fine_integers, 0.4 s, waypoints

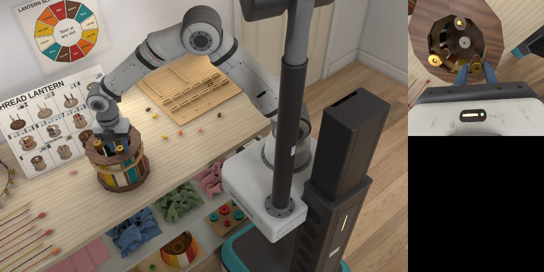R 385 450 176, 0 0 -100, -61 -79 0, 35. Base. Camera -519 619 1092, 61 -33 -72, -56 -83 -9
38459,45015,17636,-29719,10177,-21,3540,0,0,0

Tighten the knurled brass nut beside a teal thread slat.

38463,45011,17650,-30886,-5657,-20,3540,3,1,-7
